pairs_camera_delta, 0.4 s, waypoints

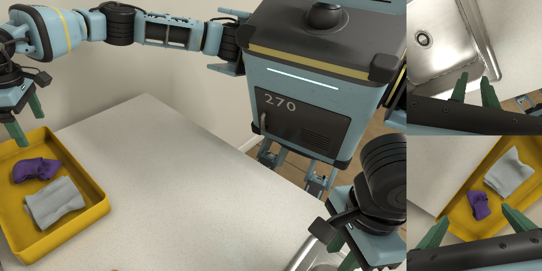R -422 -21 650, 0 78 63, 15 62 -77, 104. L 229 203 443, 0 77 64, -13 -63 76, 26. Base. Camera 1463, 0 -77 -64

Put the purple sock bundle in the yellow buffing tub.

R: position x=+2 y=+0 z=+1 rotation rx=+0.1 ry=+0.3 rz=-0.2 | L: position x=+0 y=+0 z=+0 | base forward=+0 left=+0 turn_left=+0.0
